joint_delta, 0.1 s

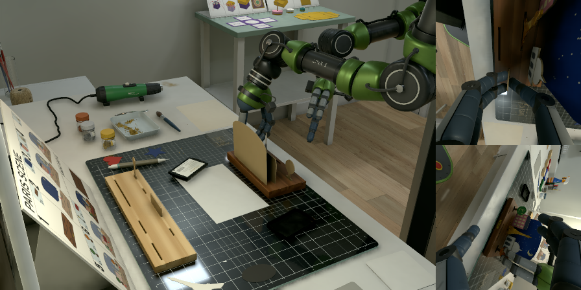R joints -21 -39 121 10 -67 -56, 261 -39 103, 30 78 -54, 6 55 83, 99, tips 0 -59 146, 12 57 146, -12 57 147. L joints -45 2 93 -33 -82 -108, 407 -35 70, -8 -4 -100, 90 44 -9, 0, tips 0 7 146, 12 -8 146, -12 -7 146. Torso joints 702. Base. Camera 466 1067 634, 3 -88 -47, -100 -4 0

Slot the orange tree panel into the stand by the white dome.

R500500500500500500501t500500500i500500500m500500500 L500500500500500500504t500504500i500496500m500496500 B500500500
